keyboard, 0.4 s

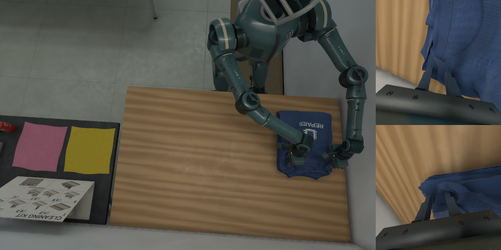R 504 1157 71, 6 95 -31, 8 30 95, 32. L 702 1171 59, 0 95 -31, 7 31 95, 31. Base. Camera 2018, -1 98 22, 100 1 0

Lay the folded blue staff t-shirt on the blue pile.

R> d1 f2 w3 x4 L> f1 w2 x7
